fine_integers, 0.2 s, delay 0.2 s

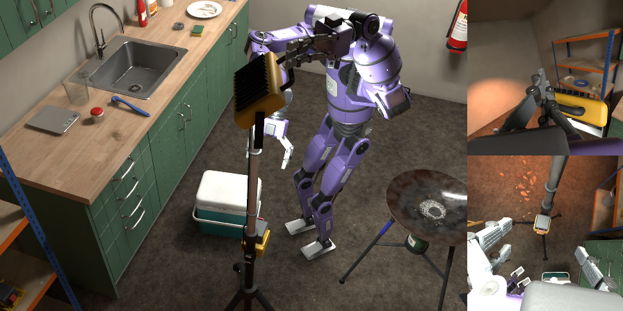R 551 327 1226, 37 39 -84, 71 -70 0, 128. L 597 494 1790, 99 16 -2, 16 -99 0, 0. Camera 1141 1340 2418, -29 -65 -70, -91 41 0
55052,32676,122556,-26026,-10924,-7518,12783,59723,49376,179004,-21601,-1679,-21146,0

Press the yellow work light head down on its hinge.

55393,32717,122548,-26037,-10920,-7509,12800,59837,49692,176064,-21749,-1750,-21062,38
